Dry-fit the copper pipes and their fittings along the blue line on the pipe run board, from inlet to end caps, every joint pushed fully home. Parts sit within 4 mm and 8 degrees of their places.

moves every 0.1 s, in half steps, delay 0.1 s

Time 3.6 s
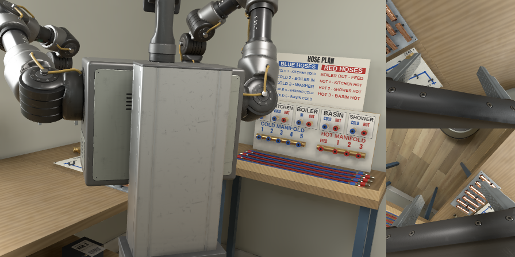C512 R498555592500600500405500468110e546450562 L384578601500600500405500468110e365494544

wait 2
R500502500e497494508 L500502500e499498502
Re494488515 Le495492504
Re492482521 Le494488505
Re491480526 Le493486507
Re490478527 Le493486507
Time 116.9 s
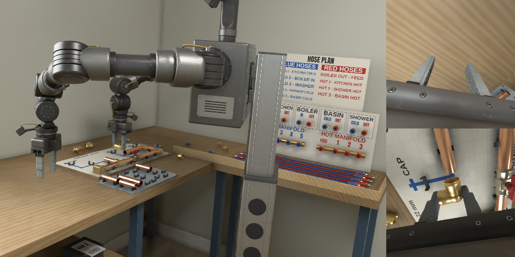C512 R420627708500600500585500447041e466531737 L383615573500600500520500598060e416518529

R502530501
R502524501
R502516501
R504506505
R506502509
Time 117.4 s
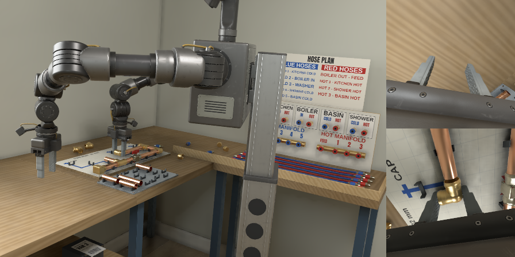C512 R420634709500600500585500447041e466535736 L383615573500600500520500598060e416518529

R509500514
R509500514
R509500514
R508500513
R507500510
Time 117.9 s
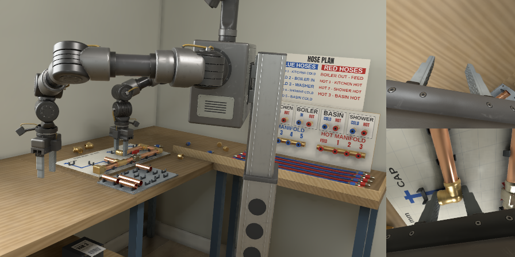C512 R422634712500600500585500447041e468535739 L383615573500600500520500598060e416518529

R505500506
hold
hold
hold
R500500500500500500510
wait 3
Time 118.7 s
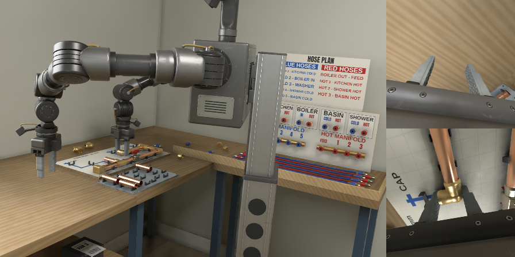C512 R423634713500600500585500447041e469534740 L383615573500600500520500598060e416518529

hold
hold
R500492500
R500480500e498480503
R500458500
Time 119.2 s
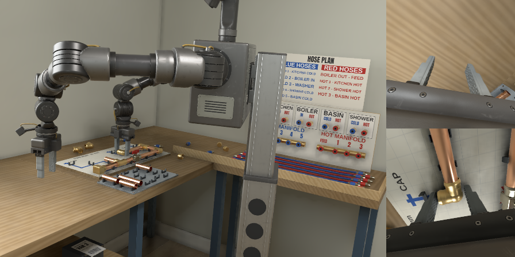C512 R423632713500600500585500447051e469533740 L383615573500600500520500598060e416518529

R501436498500498500500
R503430490500492500475
R506444475500480500500
R510466453500470500500
R512486432500464500500
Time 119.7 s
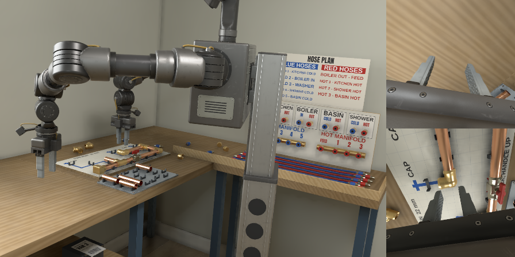C512 R424619708499600500591501458026e468525741 L383615573500600500520500598060e416518529

R514496416501460498500
R518500404501458498500
R520500401500458500500e460498449
R520500401498460499500
R519500402498460499500
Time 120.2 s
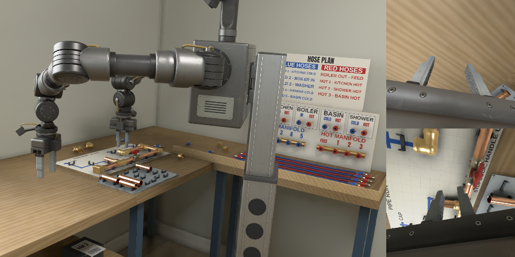C512 R428619686500600500600500491026e460524731 L383615573500600500520500598060e416518529

R520500401500460500500
R518500400500460500500
R518500400500460500500
R517500401500460500500e465498423
R519500402500460500500e465478415
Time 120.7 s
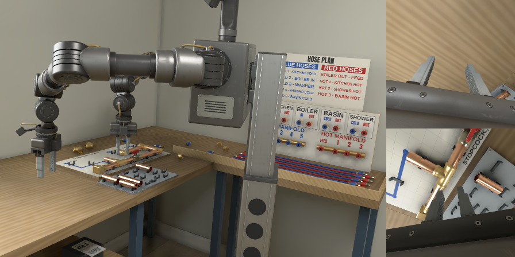C512 R432619661500600500597500525026e450526714 L383615573500600500520500598060e416518529

R519498402500460500500e466476407
R520498401500460500500e472486406
R518500400498460499500e478498408
R518500400498460499500
R518500404500460500500
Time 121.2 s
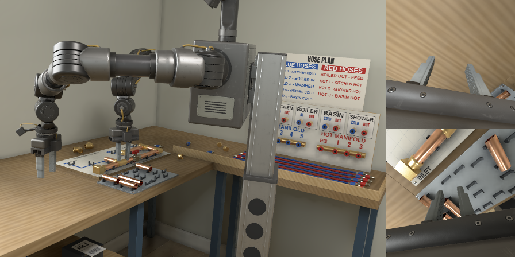C512 R436619637500600500583500556026e443523691 L383615573500600500520500598060e416518529

R519502402500460500500
R518506407500458500500
R515514417499460502500
R513520438499464502500
R508520459500472500500e505520462
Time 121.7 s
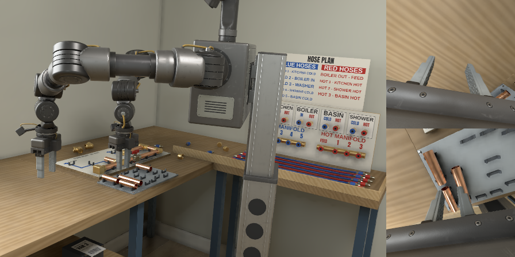C512 R440621616500600500559500581026e442525670 L383615573500600500520500598060e416518529

R504512478500482500500
R503506490
hold
hold
hold
R500516500498502499500
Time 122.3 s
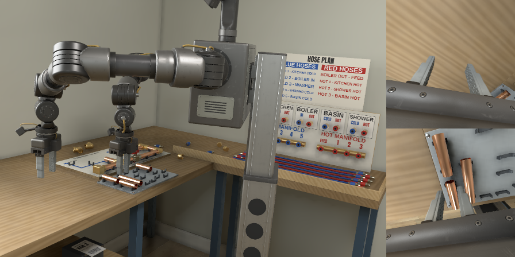C512 R441623613500600500553500585026e443527667 L383615573500600500520500598060e416518529

R500530500
R500540500500502500500
R500536500
R500530500
R502524501
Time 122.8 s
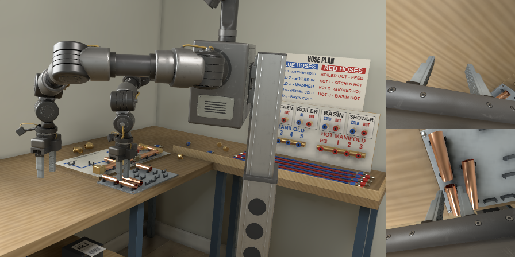C512 R440630613500600500554500584026e444533666 L383615573500600500520500598060e416518529

R500514500
R500508500
hold
hold
R500502500500500500474
